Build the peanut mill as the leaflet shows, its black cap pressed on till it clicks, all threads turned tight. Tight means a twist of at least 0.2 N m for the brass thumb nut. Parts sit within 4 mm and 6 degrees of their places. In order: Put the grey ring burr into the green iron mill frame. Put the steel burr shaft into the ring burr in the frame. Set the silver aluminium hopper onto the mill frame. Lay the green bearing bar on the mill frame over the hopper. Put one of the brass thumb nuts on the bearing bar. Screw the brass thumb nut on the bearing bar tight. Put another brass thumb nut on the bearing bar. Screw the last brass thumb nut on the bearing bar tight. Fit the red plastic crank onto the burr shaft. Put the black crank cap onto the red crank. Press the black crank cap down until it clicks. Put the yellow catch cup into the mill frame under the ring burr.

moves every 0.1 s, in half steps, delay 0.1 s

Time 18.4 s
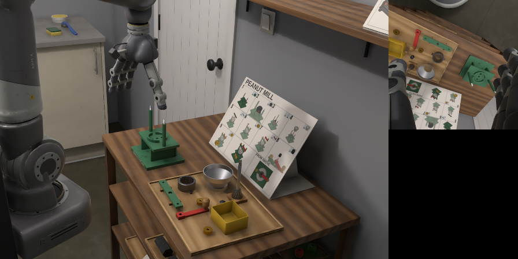C525 R465613557500600500426500568152t500408676i530590678m500590678r470590678e411524477

hold
Ri500503499r500503499
Ri500513494r500513494
Ri500520490r500520490
Ri500528483r500528483
Ri500522485r500522485
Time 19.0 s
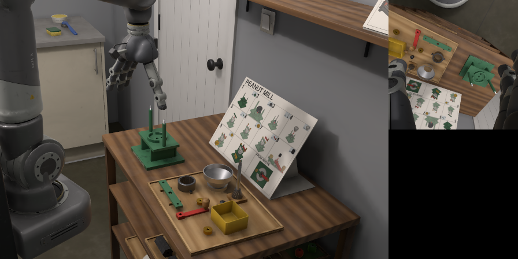C525 R465613557500600500426500568152t500408676i530605671m500590678r470605671e411524477

Ri500512491r500512491
Ri500506495r500506495
Ri500503497r500503497
hold
R500490500i500503498r500503498
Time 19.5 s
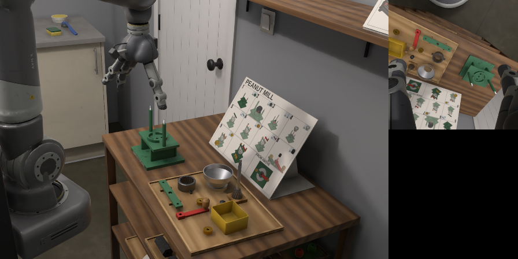C525 R465613557500600500426500568152t500407676i530623659m500590678r470623659e411524477

R500476500i500504496r500504496
R503462500500508500500i500503497r500503497
R506454501500518500500t500501500m500499500
R508468501500530500500t500509500m500491500
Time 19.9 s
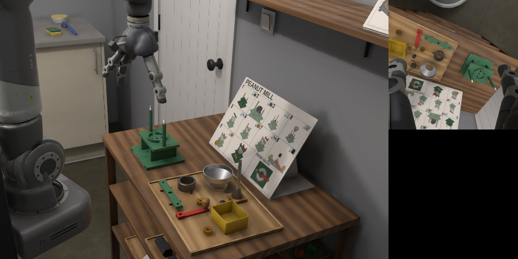C525 R465608558500600500428500569152t500407676i530625657m500590678r470625657e411524476

R512496504500546500500t500512500m500488500
R518524505498564501500t500511499m500489499
R523542508498576501500t500509499m500490499
R525550507500584500500t500507500m500489500
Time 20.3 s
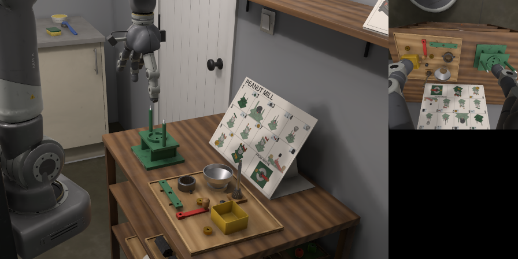C525 R468607558500600500463500593134t500420676i530625656m500577678r470625656e412524478

R523554506502586499500t500507500m500488500
R523554506502586499500t500507500m500488500
R525552507500588500500t500507500m500488500
R526554506500588500500t500507500m500488500
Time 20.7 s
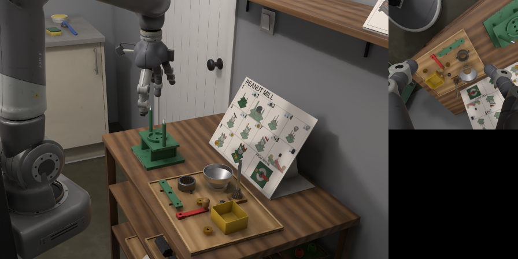C525 R473619560500600500529501596112t500428676i530625656m500563678r470625656e416525483

R525554507502586499500t500508499m500488500
R523552506500586497500t500509499m500489500
R523552506500588497500t500509500m500495500
R525554507502588499500t500509500m500496500
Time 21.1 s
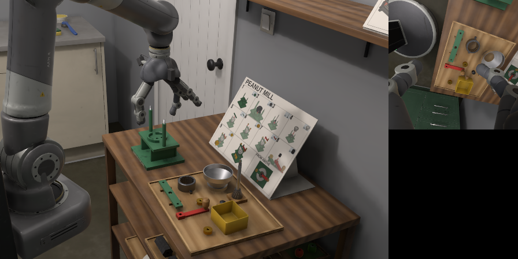C525 R479631562500600499582500557089t500437676i530625656m500549678r470625656e422526489

R525552507502586499500t500510500
R525552507500586500500t500510500
R522552507500588500500t500498500m500498500
R525554507502588499500t500505500i500496503m500487499r500496503
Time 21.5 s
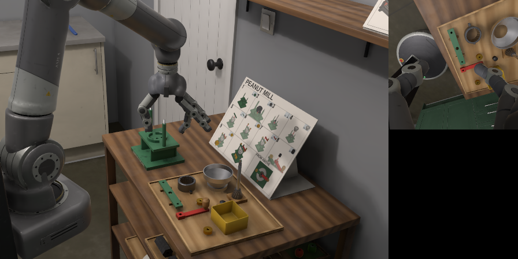C525 R484641563499600499600501501078t500445676i530625656m500547678r470625656e428528496

R525554507500586497500i500500501m500499500r500500501
R523552506500586497500t500505500m500502500
R525552507502588499500t500502500m500503500
R523552506502588499500t500502500m500503500
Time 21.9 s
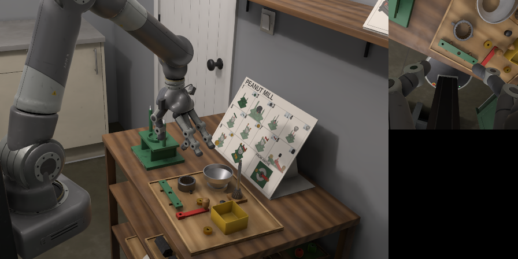C525 R490655565500600499573500432072t500449676i530624657m500544678r470624657e433531503

R525552507500586497500m500502500
R525552507499586498500
R525554507500588500500
R523552506502584499500
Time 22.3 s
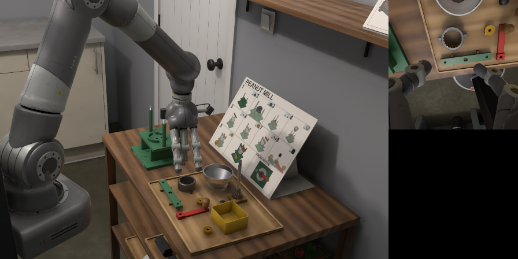C525 R495667566499600499514499401072t500450676i530624657m500546678r470624657e438536513

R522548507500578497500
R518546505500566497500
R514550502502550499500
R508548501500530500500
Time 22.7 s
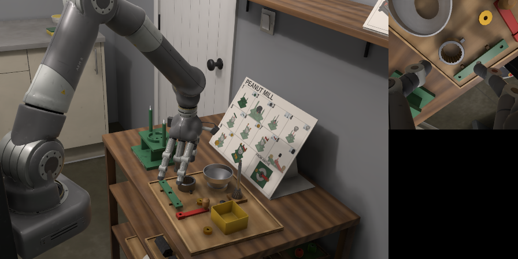C525 R500678568500600500460500409072t500451676i530624657m500546678r470624657e441542523

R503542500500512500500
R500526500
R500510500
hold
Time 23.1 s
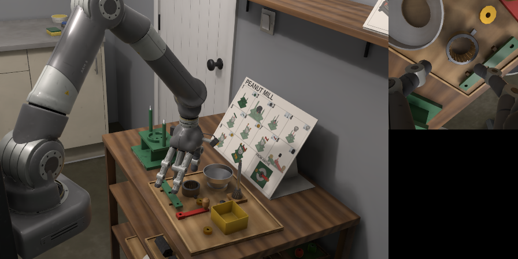C525 R501685568499600500451500413072t500451676i530624657m500546678r470624657e444546528

hold
R500498500
R500488497499500498500
R501482494497500495500
R502486489492500486500
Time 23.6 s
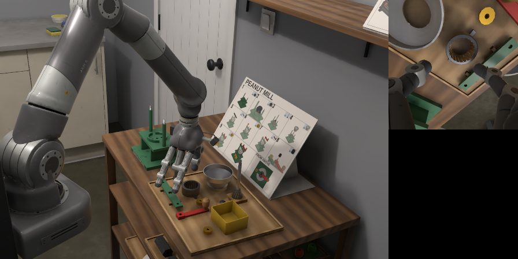C525 R501684567501600499451500413072t500451676i530624657m500546678r470624657e443546528

R506494484487498478500
R506500481486498473500
R506504481487498475500
R505512487490498482500
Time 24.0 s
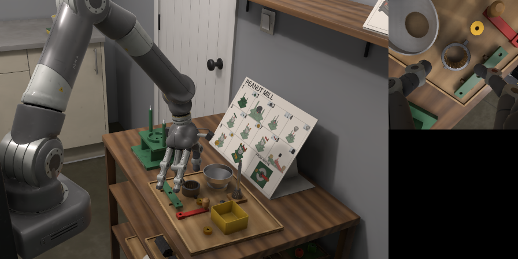C525 R502683563517598491452500412072t500451676i530624657m500546678r470624657e435545530

R505518494
R503514498498500497500
hold
hold
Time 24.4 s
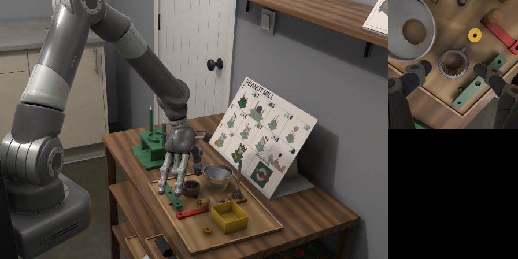C525 R503686562522597488452500412072t500451676i530624657m500546678r470624657e431547535

hold
R502510499
R502520499e498514518
R503526498e494520526
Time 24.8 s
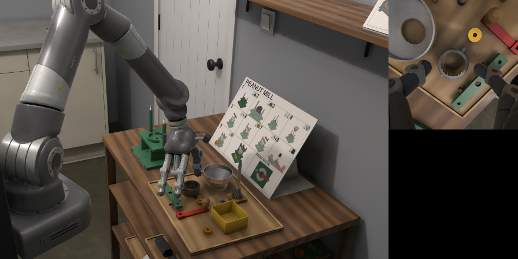C525 R503687562523597488452500412072t500451676i530624657m500546678r470624657e431547535

R504528499e501520522
R502522499e506514513
R502514499e506508508
R500506500e502504503
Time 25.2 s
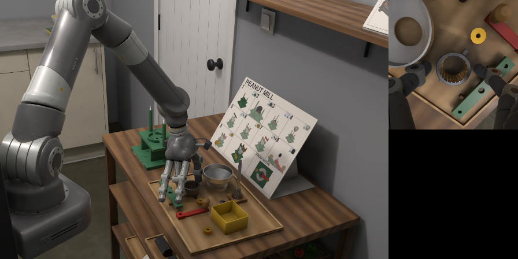C525 R504692562523597488452500412072t500451676i530624657m500546678r470624657e431551540

R500502500e501502502
Rt500504500m500496500
Rt500512500m500489500
Rt500507499i500498502m500490499r500498502
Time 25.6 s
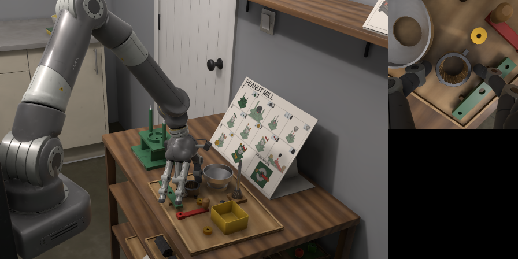C525 R504693562523597488452500412071t500451676i530624657m500546678r470624657e431551540

Rt500502500i500501500m500498500r500501500
Rt500501500m500499500
Rt500511498i500497503m500484497r500497503
Rt500522495i500494505m500469491r500494505
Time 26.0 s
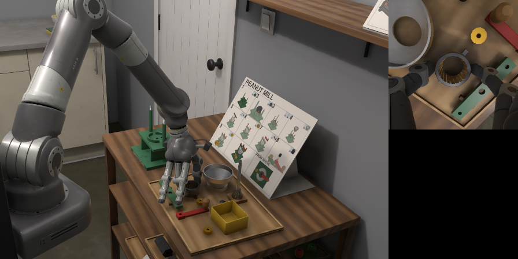C525 R504693562523597488452500412058t500458676i530624658m500539678r470624658e431551540

Rt500527492i500492507m500461486r500492507
Rt500524493i500491507m500465488r500491507
Rt500522495i500492506m500468490r500492506
Rt500520495i500492506m500470491r500492506
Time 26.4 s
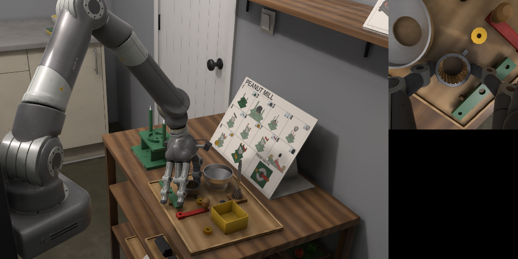C525 R504693562523597488452500412053t500460675i530615665m500537677r470615665e431551540

R500492500t500518496i500493505m500472492r500493505
R500484500t500517496m500474493
R500478500i500498501m500475493r500498501
R499476498t500516497
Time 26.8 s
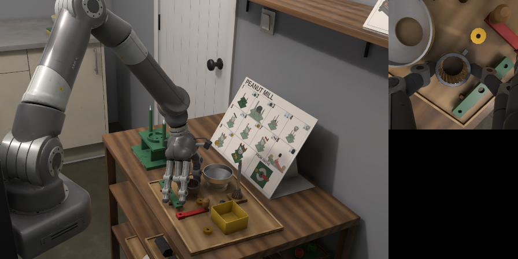C525 R504691562523597488453500412053t500460675i530607671m500537678r470607671e431551540

R500482500m500476494
Ri500497502r500497502
Rt500516497i500496502r500496502
hold
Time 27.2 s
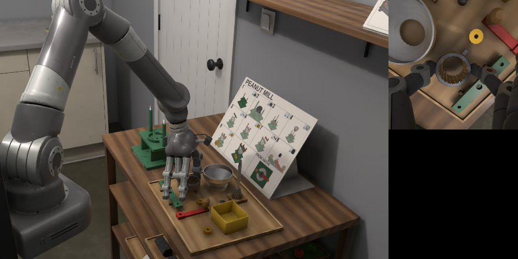C525 R504688562523597488453500412053t500460676i530606671m500537678r470606671e430549538

R499496498t500514497m500477494
R499482498i500496502m500478494r500496502
R500464500i500496502r500496502
R500438503500496500500t500513497i500496502m500479495r500496502
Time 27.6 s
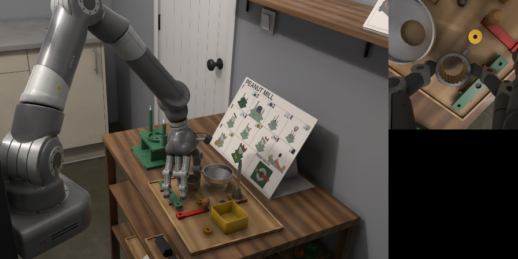C525 R504686562523597488452500412054t500460676i530602673m500537678r470602673e429548537

R497416507499490498500
R490398517500474500500i500497501r500497501e477450433
R482394530500456500500e484448421
R479414539500436500500i500497501r500497501e488458428
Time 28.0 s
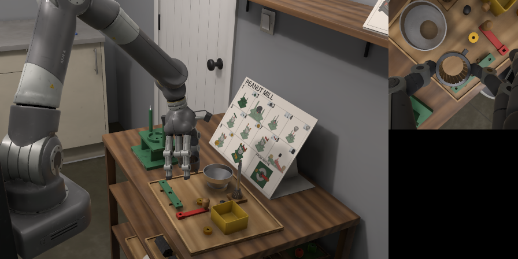C525 R503670564524597490462500408054t500460676i530598675m500537678r470598675e424540527

R473438548498422501500e496472439
R470458555498416501500
R470468555500414500500
R472472554501416502500
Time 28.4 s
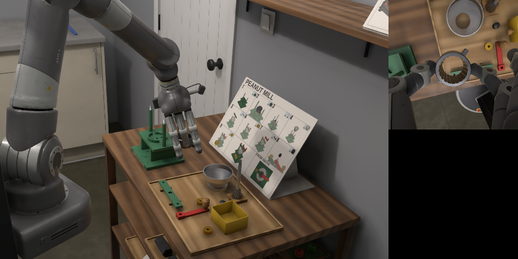C525 R496654576525597506525499403054t500460676i530596676m500537678r470596676e423533513

R472472551501418502500
R475474552501420502500
R474474550501420502500
R475474552500420500500
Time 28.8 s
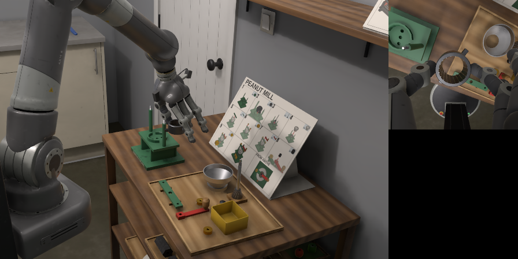C525 R491649586518597518573499431054t500460676i530596676m500537678r470596676e426531508

R475474552500420500500
R474474553501418502500
R474472553501416502500
R475472554501416502500
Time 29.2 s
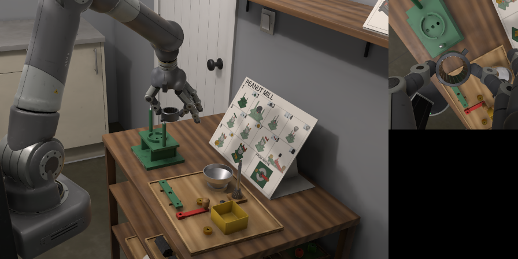C525 R484643600502597525600499495054t500460676i530596676m500537678r470596676e431532509

R473472558500414500500
R473476558500412500500
R473484558500414500500
R476502553501422502500
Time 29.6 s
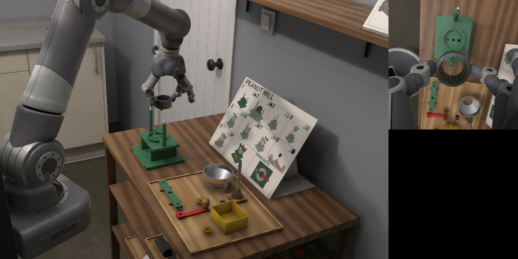C525 R478638612486597520582499558054t500460676i530596676m500537678r470596676e439538516

R479530544501436502500
R483562531500452500500
R488592521500470500500
R495606511500484500500
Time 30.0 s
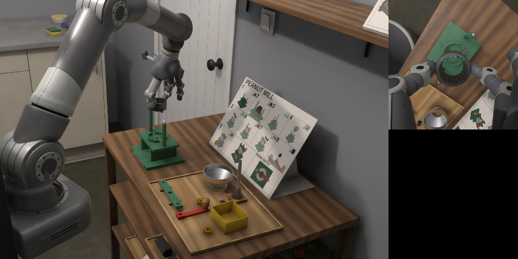C525 R473647621479597512549500587054t500460676i530596676m500537678r470596676e447547527

R500602503
R500582497
R498558497
R499534498
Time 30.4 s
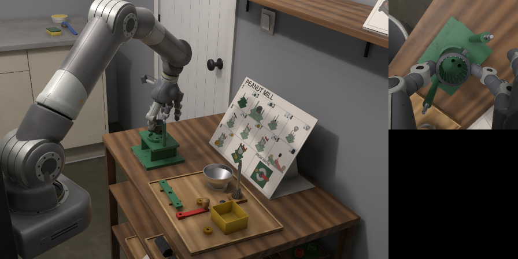C525 R473668622478597510545501590054t500460676i530596676m500537678r470596676e452555534

R502512499
hold
hold
hold
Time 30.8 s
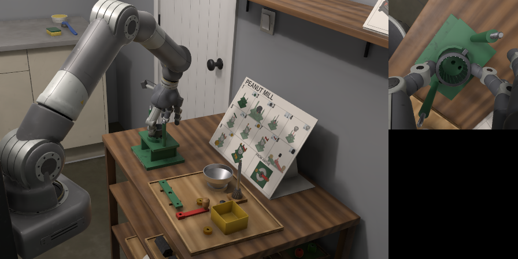C525 R473671622478597511545500589054t500460676i530596676m500537678r470596676e452557535

R500500500
R498504501503502500500
R497508502504502499500
R497508500
R500508500
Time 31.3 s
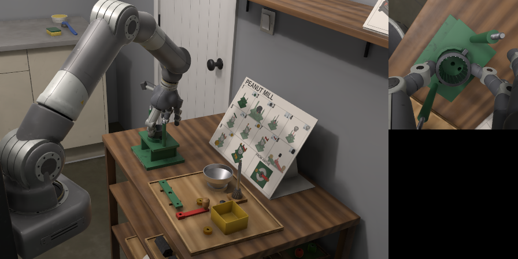C525 R472673622478597513546499589054t500460676i530596676m500537678r470596676e453556535

R500510500
R502510499
R499508498
R500498500
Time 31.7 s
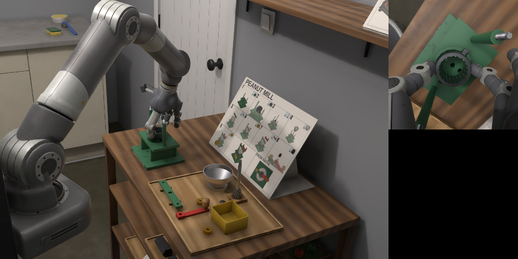C525 R472675622478597513546498589054t500460676i530596676m500537678r470596676e453557536

hold
R500498500
hold
hold
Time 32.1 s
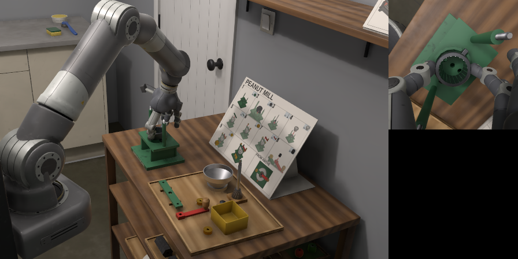C525 R472675622478597513546498589054t500460676i530596676m500537678r470596676e453557536

hold
R499500498t500511498i500499500m500482496r500499500
Rt500505499m500492498
Rt500499500i500501500m500501500r500501500
Rt500498500i500501500m500502500r500501500
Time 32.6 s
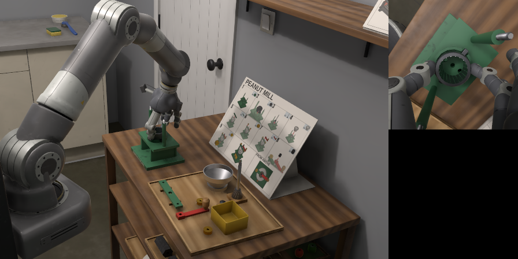C525 R472675622479597513546498589055t500460676i530594676m500538678r470594676e453557536

Rt500497500m500503500
Rt500496500m500504500
Rt500493500i500512494m500507500r500512494
Ri500517491r500517491
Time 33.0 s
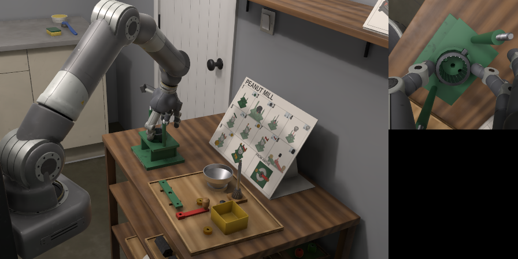C525 R472675622478597513546498589062t500456676i530596676m500541678r470596676e453557536

Rt500496500i500516490r500516490
Ri500514490r500514490
Ri500511491r500511491
Ri500511492r500511492
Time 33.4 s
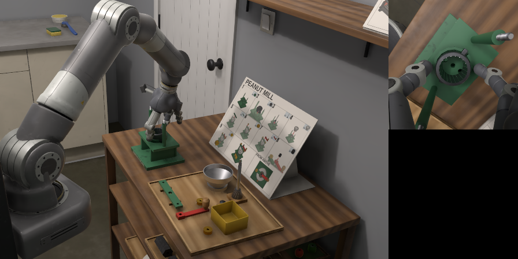C525 R472675622478597513546498589071t500452676i530616664m500546678r470616664e453557536

hold
hold
R500484500i500502498
R500466500i500501499r500501499
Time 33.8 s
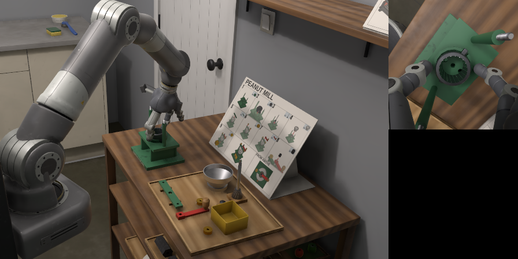C525 R472675622478597513546498589071t500452676i530623658m500546678r470623658e453557536

R502440499
R502420499
R507406493
R517404483499498498500t500504500m500496500
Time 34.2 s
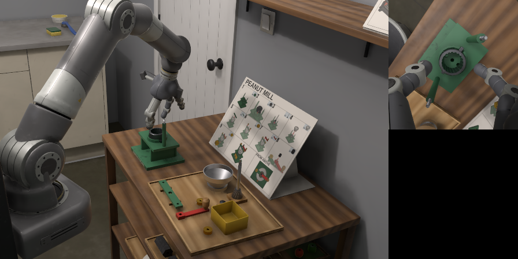C525 R472663622479597513546498589071t500452676i530624657m500546678r470624657e450552532

R540426462498496497500t500512500m500488500
R559452444497496495500t500512500m500488500
R576476427497496492500t500512500m500488500
R583488417497494492500t500512500m500488500
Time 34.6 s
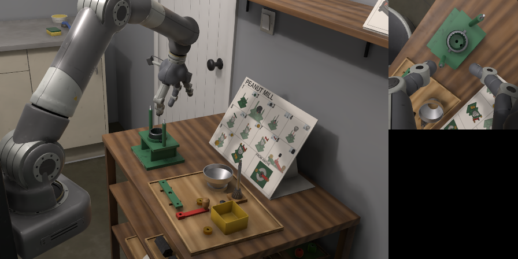C525 R483646612482598512543497590052t500461676i530624657m500536678r470624657e449546524

R585492413497494492500t500512500m500489500
R587494412496494491500t500506499i500498502m500490498r500498502
R587494412498494490500t500502500i500501500m500497500r500501500
R587494412498494490500t500504499i500500501m500494498r500500501
